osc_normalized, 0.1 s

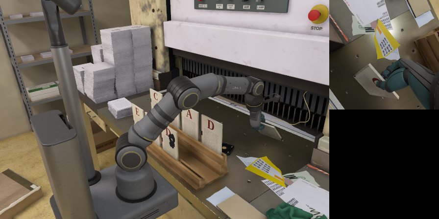R 630 -87 1007, 79 16 -59, -58 -13 -81, 2, tips 13 31 104, 17 45 105, 4 45 106. Base. Camera -235 -703 1565, 48 77 -42, 83 -55 -6

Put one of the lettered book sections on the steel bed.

[0.016, 0.003, -0.020, 0.000, 0.000, 0.000, 1.00, 0.000, 0.000, 0.000, 0.000, 0.000, 0.000, 0.000, 0.000, 0.000, 0.000, 0.000, 0.000]
